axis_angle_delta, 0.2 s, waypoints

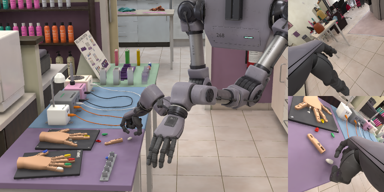R 346 -341 23, 0 -1 -100, -14 -99 1, 12, tips 15 27 109, 22 64 110, 5 44 74, -11 40 66, -27 38 59. L 675 18 139, 14 -4 -99, -99 -11 -14, 96, tips 15 12 123, 26 -105 124, 5 -106 125, -16 -106 122, -40 -102 103. Base. Camera 1730 704 739, -78 -55 -30, -57 82 -2

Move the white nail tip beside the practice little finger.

right position: 0.6 -0.7 -1.5; gripper: 0.8; thumb: 0.1 0.2 -0.1; index: 0.0 -0.3 -0.1; middle: 0.0 0.0 0.0; ring: 0.0 0.0 0.0; little: 0.0 0.0 -0.1
left position: 0.0 0.0 0.0; rotation: -0.34 0.93 -0.09 0.5; index: 0.0 0.0 0.0; middle: 0.0 0.0 0.0
base: 0.0 0.0 0.0
